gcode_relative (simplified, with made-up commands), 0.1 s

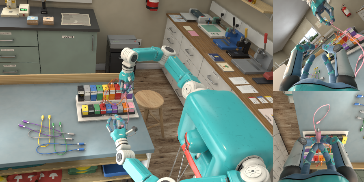R 344 -459 266, 1 2 -100, 72 -70 -1, 6, tips 0 -14 123, 14 0 122, 0 5 119, -7 0 119. L 425 -280 219, 8 -96 26, -100 -8 0, 31, tips 0 22 123, 22 0 123, 0 -22 123, -22 0 123. Base. Camera 670 744 1123, -26 -79 -56, -97 23 12

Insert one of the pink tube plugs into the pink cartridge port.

T1 G91 G1 X2.9 Y3.4 Z0.7 A-0.1 B0.0 C0.7 S0.0
T2 G91 G1 X0.0 Y0.0 Z0.0 A0.0 B0.0 C0.0 S30.7
